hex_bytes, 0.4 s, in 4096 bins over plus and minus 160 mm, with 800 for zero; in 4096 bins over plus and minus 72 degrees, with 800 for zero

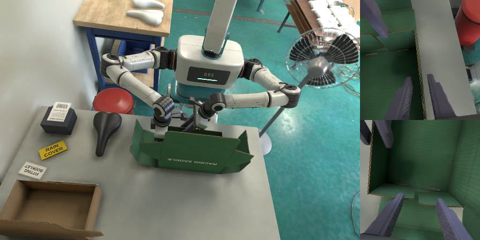R 18 875 487, 0 100 -1, -5 -1 -100, 63. L 129 897 576, -42 91 1, 3 0 100, 30. Base. Camera 1781, 10 81 57, 99 -12 0

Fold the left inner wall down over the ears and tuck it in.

80080080080080080082B75972842989180A687BA8800800800
